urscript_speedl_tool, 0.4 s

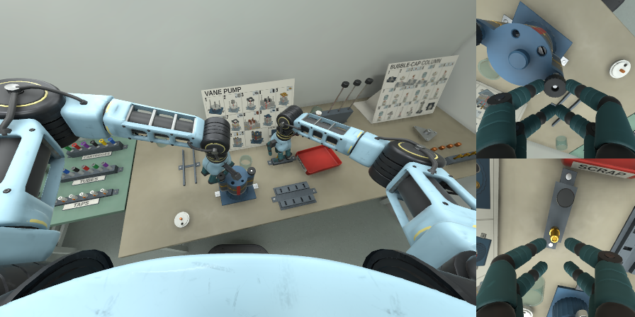R 172 596 403, 0 100 0, 45 0 -89, 22, tips 18 -19 131, 19 19 131, -19 19 131, -19 -20 131. L -73 500 262, -10 99 9, -69 0 -72, 23, tips 19 19 130, 19 -21 131, -19 -6 127, -19 6 127. Base. Head 0 57. Camera 1450, 0 84 54, 100 0 0

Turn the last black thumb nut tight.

speedl(in_tool([0.000, 0.000, 0.000, 0.00, 0.00, 0.00]), a=5) # right
rq_move(204) # right
set_thumb([0.000, 0.000, 0.000]) # right
set_index([0.000, 0.000, 0.000]) # right
set_middle([0.000, 0.000, 0.000]) # right
set_ring([0.000, 0.000, 0.000]) # right
speedl(in_tool([0.000, -0.012, 0.000, 0.09, 0.00, 0.67]), a=5) # left
rq_move(235) # left
set_thumb([0.000, 0.000, 0.000]) # left
set_index([0.003, 0.001, 0.000]) # left
set_middle([0.000, 0.000, 0.000]) # left
set_ring([0.000, 0.000, 0.000]) # left
set_base([0.000, 0.000, 0.000])
set_head([0.00, 0.00])
